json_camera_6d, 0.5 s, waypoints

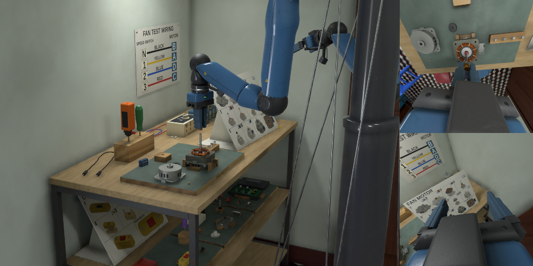R 423 -347 2232, -43 17 89, 88 -13 46, 94. L 2 -30 1954, 0 96 29, 67 -22 71, 15. Base. Camera 713, 0 -96 -29
{"right": {"position": [0.423, -0.347, 2.232], "rotation": [-0.197, -0.976, 0.093, 0.880, -0.134, 0.455], "gripper": 0.094}, "left": {"position": [0.002, -0.030, 1.954], "rotation": [-0.743, -0.191, 0.642, 0.670, -0.215, 0.711], "gripper": 0.015}, "base": [0.000, 0.000, 0.000]}

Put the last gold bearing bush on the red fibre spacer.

{"right": {"position": [0.423, -0.347, 2.232], "rotation": [-0.196, -0.976, 0.092, 0.880, -0.134, 0.456], "gripper": 0.094}, "left": {"position": [0.003, -0.012, 1.960], "rotation": [-0.742, -0.192, 0.642, 0.670, -0.215, 0.711], "gripper": 0.000}, "base": [0.000, 0.000, 0.000]}
